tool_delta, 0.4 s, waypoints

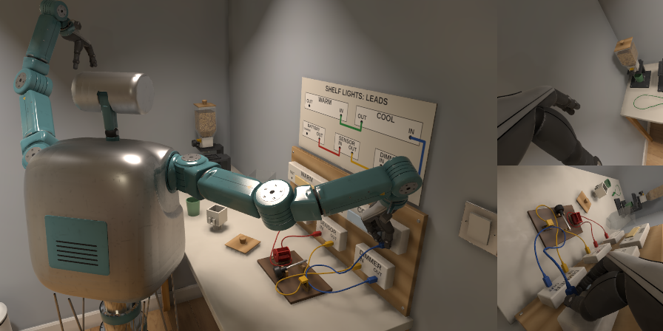R 351 503 817, 42 91 -3, -51 26 82, 0, tips 22 37 123, 16 58 125, 7 45 63. L -644 121 1494, 0 100 0, -21 0 -98, 96, tips 15 12 123, 21 -106 124, 4 -106 125. Base. Camera 706, 0 34 94, 100 0 0

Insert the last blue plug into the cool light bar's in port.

R505500498506501514501t500538477i508460474m500500500 L501499500500500500500 B500500500
